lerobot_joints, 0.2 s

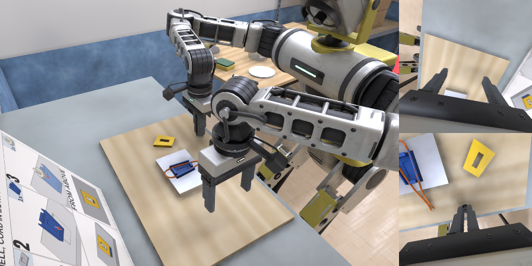R joints 99 38 -94 119 -83 88 -104, 363 -110 53, 0 0 -100, 8 -100 0, 8. L joints 114 43 -103 99 108 -90 154, 447 185 118, 0 0 -100, 99 15 0, 80. Torso joints 276. Base. Camera 667 510 555, -35 -72 -60, -90 44 -1
{"right_j1.pos": 99.0, "right_j2.pos": 38.1, "right_j3.pos": -93.5, "right_j4.pos": 118.6, "right_j5.pos": -82.9, "right_j6.pos": 88.4, "right_j7.pos": -104.5, "right_grip.pos": 8, "left_j1.pos": 113.8, "left_j2.pos": 42.6, "left_j3.pos": -103.4, "left_j4.pos": 99.3, "left_j5.pos": 107.5, "left_j6.pos": -90.3, "left_j7.pos": 153.5, "left_grip.pos": 73, "t1.pos": 276.3, "forward.pos": 0.0, "left.pos": 0.0, "turn_left.pos": 0.0}

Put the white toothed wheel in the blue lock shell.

{"right_j1.pos": 101.3, "right_j2.pos": 32.5, "right_j3.pos": -93.5, "right_j4.pos": 111.1, "right_j5.pos": -80.3, "right_j6.pos": 89.1, "right_j7.pos": -106.4, "right_grip.pos": 0, "left_j1.pos": 113.8, "left_j2.pos": 42.5, "left_j3.pos": -103.4, "left_j4.pos": 99.2, "left_j5.pos": 107.5, "left_j6.pos": -90.3, "left_j7.pos": 153.4, "left_grip.pos": 73, "t1.pos": 275.9, "forward.pos": -0.1, "left.pos": 0.0, "turn_left.pos": 0.0}
